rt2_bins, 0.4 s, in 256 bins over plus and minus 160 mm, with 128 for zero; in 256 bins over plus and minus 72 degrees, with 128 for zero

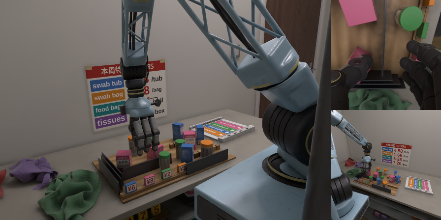R 563 122 136, -8 1 -100, -99 8 8, 45, tips 0 -34 181, 30 42 184, 0 34 183, -30 42 184. Camera -156 552 499, 76 -58 -28, -61 -79 -4

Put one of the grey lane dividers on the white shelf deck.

0 128 128 128 128 128 128 0 128 105 122 128 156 113 128 150 123 128 156 113
